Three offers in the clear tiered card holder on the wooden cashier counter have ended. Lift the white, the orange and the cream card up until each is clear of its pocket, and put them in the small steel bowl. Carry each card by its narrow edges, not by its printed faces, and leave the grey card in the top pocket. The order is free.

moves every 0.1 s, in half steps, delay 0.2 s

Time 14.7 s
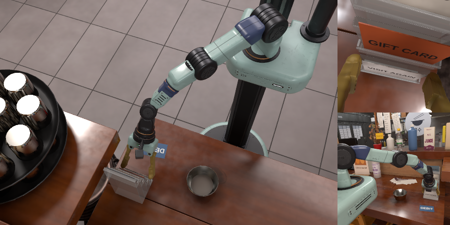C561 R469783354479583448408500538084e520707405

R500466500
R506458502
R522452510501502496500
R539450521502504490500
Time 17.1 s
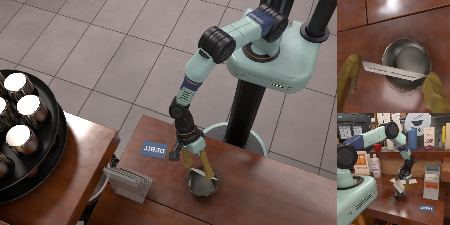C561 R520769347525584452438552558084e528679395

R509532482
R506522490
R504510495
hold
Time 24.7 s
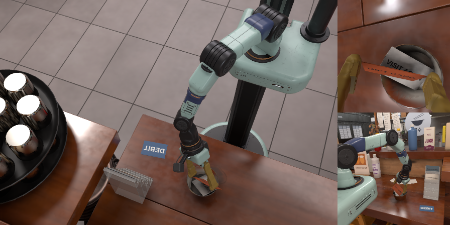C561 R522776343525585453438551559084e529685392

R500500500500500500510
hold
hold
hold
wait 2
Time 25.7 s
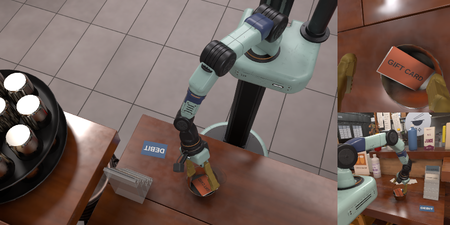C561 R522776343525585453438551559094e529685392

R464456522498496512500
R446448524497494520500
R434446522496492528500
R429452518496490533496
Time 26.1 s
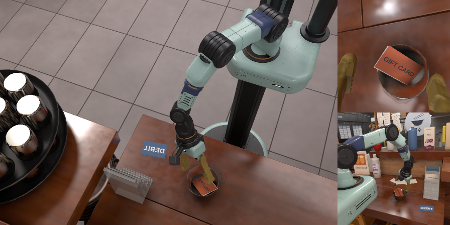C561 R514767347519585452432547556094e528678397

R429460513495488535500
R429464507493490534500
R430466505493490534500
R428468505495490535500
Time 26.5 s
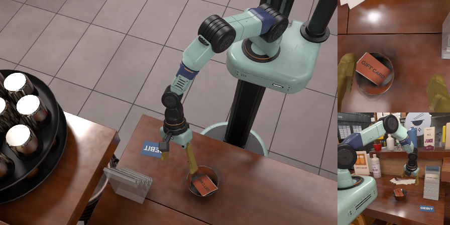C561 R499758350502586449418531549093e527671401

R423470500495490535500
R418472496494490532500
R414478491495492530500
R416484485494494526500
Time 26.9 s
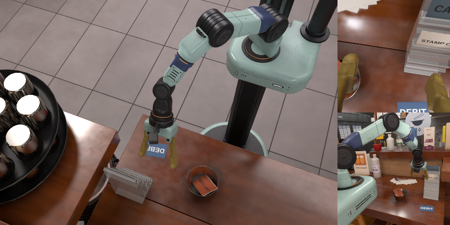C561 R483752351486583446410511541090e525671404

R434494481496496516500
R458502482499498508500
R479502488
hold
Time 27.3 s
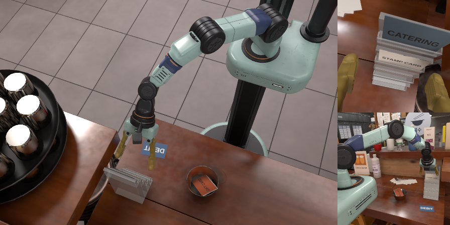C561 R469750348478579443407501537090e521680404

hold
hold
R493508497
R488514493
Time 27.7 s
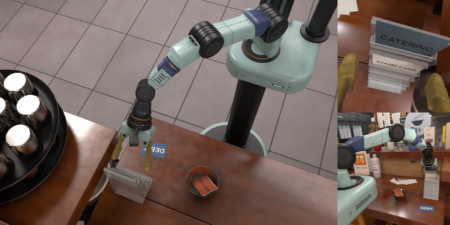C561 R468750347477579443407500538090e521681404

R486520491
R487522489
R490520488
R494514489500500500488
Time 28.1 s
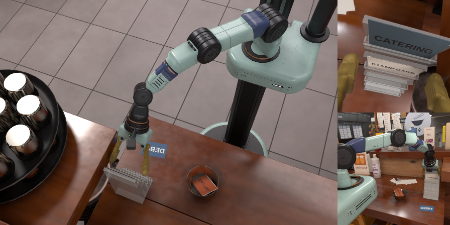C561 R466754345477579443407500538090e520688403

R498508493
R499504497
hold
hold
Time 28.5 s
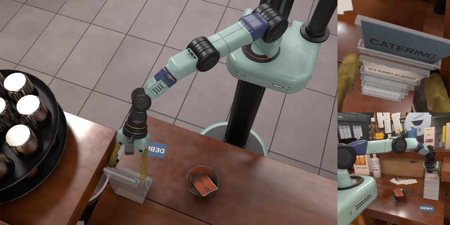C561 R465756343477579443407500538084e520694402

hold
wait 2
R498490499
R500476500
R503466503
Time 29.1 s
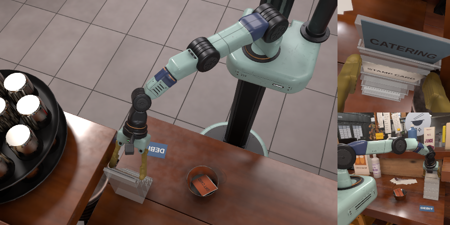C561 R465755344477579443407500538083e520693402

R512464509
R535474522500502496500
R558486533502504490500
R577498538504506478500
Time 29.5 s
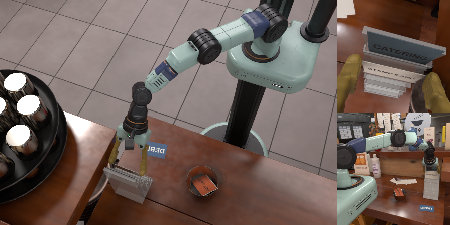C561 R468748346477579443408501538083e521681403

R592508535506508468500
R593516527507510464500
R587520518507510464500
R582522510506510462500
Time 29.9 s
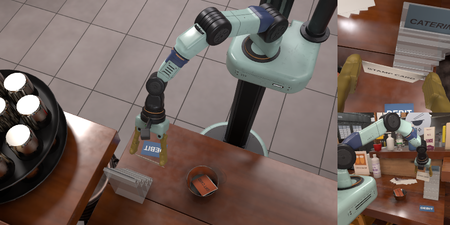C561 R485749353489584447412517545083e526669405

R578524502506510462500
R581530496506510462500
R582534493505510464500
R579540485505510465500
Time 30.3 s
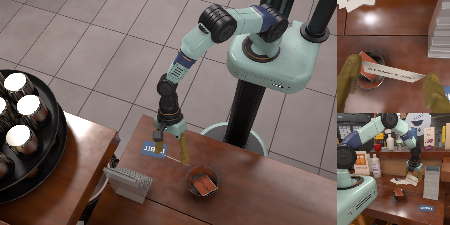C561 R502754353508587451423537552083e528668403

R574546479505508470500
R555544480504506478500
R532534482502504488500
R513520488
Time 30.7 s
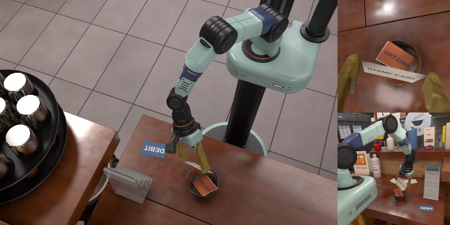C561 R518764350523585453436550558083e528674398

hold
hold
R499498502
hold
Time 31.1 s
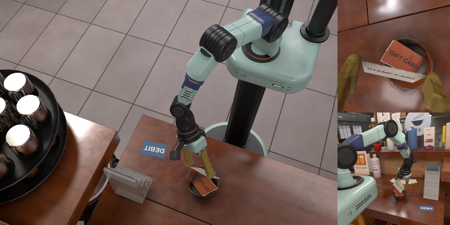C561 R519766348524585453438551559083e528676397

R500502500
R502510494
R505520487
R509532482
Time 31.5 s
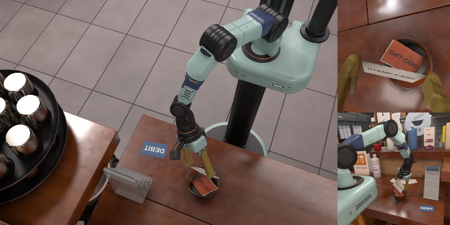C561 R519767348524585453438551559083e528677396

R510538478
R510532480
R507522488
R504512495
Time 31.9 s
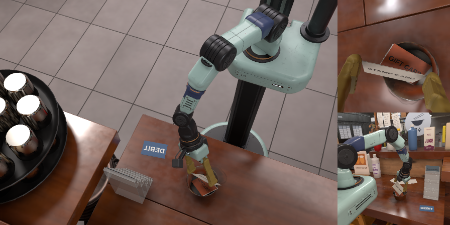C561 R522774344525585453438551559083e529683393

R501504498
hold
hold
R500498500501500498511
hold
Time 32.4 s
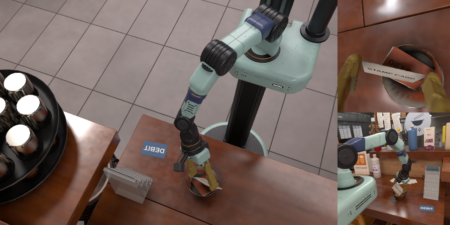C561 R522776343524585453437551559083e529685392

hold
hold
hold
hold
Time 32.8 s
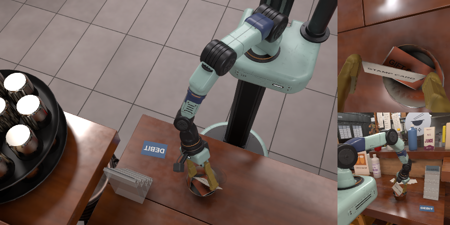C561 R522775343525585453438551559094e529685392

hold
hold
R496488509
R493472519500500500506
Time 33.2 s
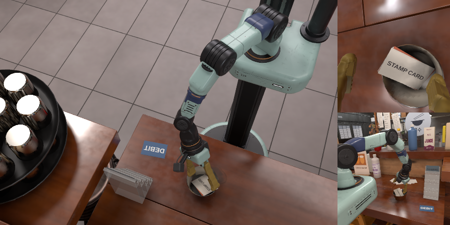C561 R522775343525585453438551559094e529685392

R493454536
R497442548
R503440559
R509446561
